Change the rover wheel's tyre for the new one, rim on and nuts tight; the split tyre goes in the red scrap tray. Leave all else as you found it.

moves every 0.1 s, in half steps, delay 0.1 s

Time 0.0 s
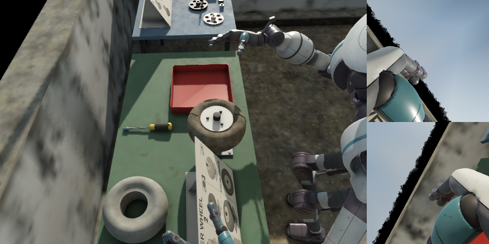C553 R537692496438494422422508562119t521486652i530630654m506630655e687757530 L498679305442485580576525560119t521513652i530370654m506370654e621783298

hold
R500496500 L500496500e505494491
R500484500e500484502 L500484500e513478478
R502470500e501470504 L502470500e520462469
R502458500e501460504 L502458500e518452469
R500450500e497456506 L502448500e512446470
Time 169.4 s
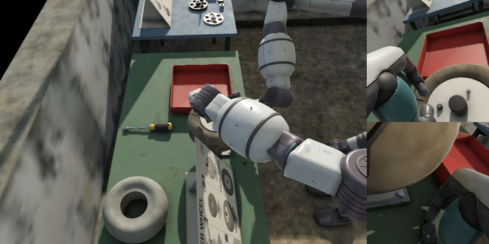C553 R555760442491599490424500566000t524545633i528569635m509555583e595652529 L511709418513599506543500410006t524461633i526423636m509445593e588635308

Rt500501499i500499499 L500500500500510500500
Rt500499500i500501500 L502502502500522500500
L504506504500536500500t500499500
Rt500499500i500501500 L504506504500548500500e481534538
Rt500496500i499505500m500499504 L504506506500560498500
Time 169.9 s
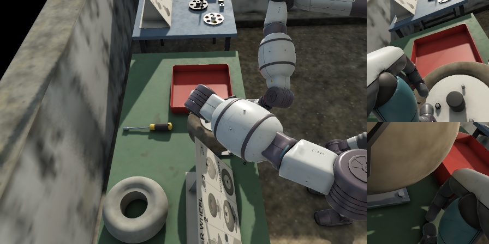C553 R555760442491599490424500566000t524545633i528570635m509555583e595652529 L512710418513599503523500403004t524460633i526424636m509445593e586639311

Rt500494500i499507500m500499507 L506508508500572498500e470530579
R500500500t500496500m500500507 L508510508500576498500e468522591
Rm500500505 L506506508498572500500e470514593
R500494500m500500503 L506506508498566500500e476510591
R500482500m500500502 L506504506498558498500e480504586
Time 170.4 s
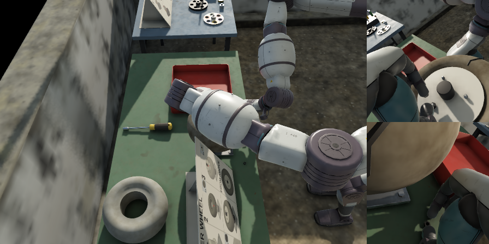C553 R555760442491599490424500566005t524540633i527577635m509554591e595652529 L513712420512599495459500409004t524459633i526424636m509445593e579647330

R500466498 L506508504498546498500
R502454500 L504516504496538500500
R500438502m500500501e506464516 L502518502496528500500
R500426504e506452516 L502518502496518500500
R496414516502494504500e517442530 L502512500498510500500
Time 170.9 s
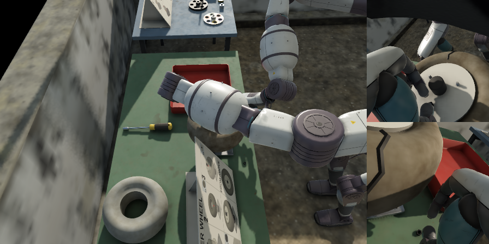C553 R555747442491599490425500566005t524540633i527577635m509554593e596646532 L514715420510599491429500430004t524459633i526424636m509445593e576649347

R497406532504486508500e533436549 L500504500
R495414558506478514500e554438571 L500500500
R494432582508470520500e576448590
R494450600511466522500e601466610
R493458606511462524500e621482613
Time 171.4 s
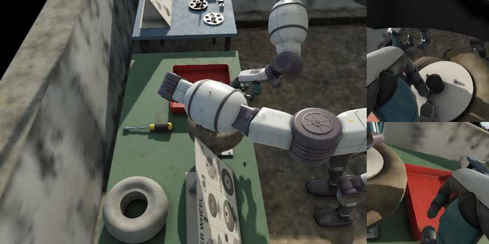C553 R553726457480598493414486549005t524540633i527577635m509554593e608630547 L514716420509599490427500432004t524459633i526424636m509445593e576650349

R490460602511460526500e635492611
R488456596513458528500e644504603
R486448580513460528500e648526590 Le500502500
R484444564511462526500e646550579
R481442552509464524500e627552557 Le500494500
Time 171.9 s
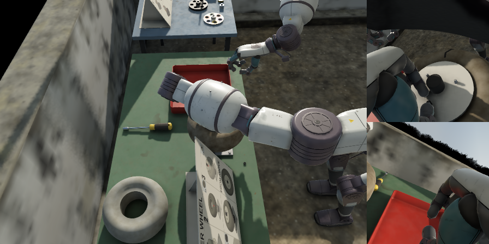C553 R549712482460591494409461512005t524540633i527577635m509554593e644629575 L514716420509599490427500432004t524459633i526424636m509445593e576650349

R481444540509468522500e603538540
R483448528506474520500e573516524
R484458520504478516500
R486468514502482512500
R490476510502486508500
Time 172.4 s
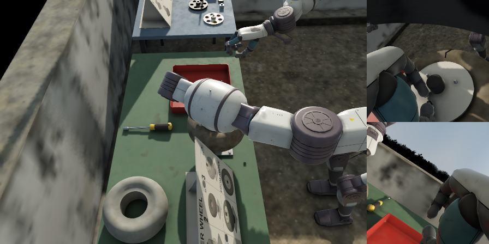C553 R544698490447584489417446485005t524540633i527577635m509554593e668637584 L514716420509599490427500432004t524459633i526424636m509445593e576649349

R494484508500492506500
hold
hold
hold
L500502500
L500504500
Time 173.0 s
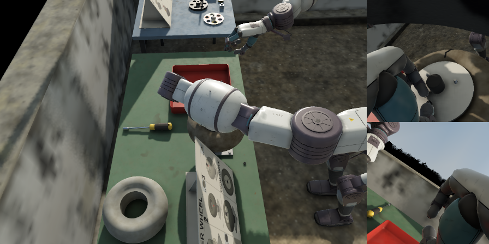C553 R543695492445582487420443481005t524540633i527577635m509554593e672637585 L514716420509599490427500432004t524459633i526424636m509445593e576649349

L500506500
L500506500
L500506500
L500506500
L500500500
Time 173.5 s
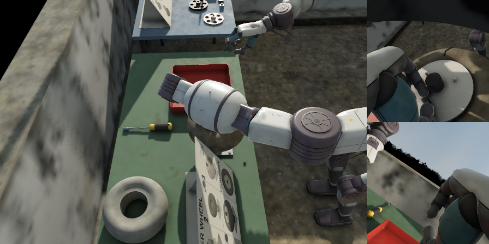C553 R543695492445582487420443481005t524540633i527577635m509554593e672637585 L514718420509599490427500432004t524459633i526424636m509445593e576650349

hold
Li500500499
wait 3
Lt500498500i500501501
L498500498t500495500i501504501
hold
L500500500500498500500t500496500i501505500
Lt499497500i500505500
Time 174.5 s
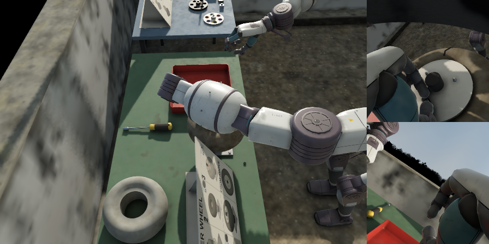C553 R543695492445582487420443481005t524540633i527577635m509554593e672637585 L514717420509599490427500432000t525455633i527427636m509445593e576650349

Lt500502500i500505500
Lt500498498i500503498
Lt501497498m500500498
L498502500500498500500t501495498i501503498m500500497
L498502500500492500500t501494498i501504498m500500497
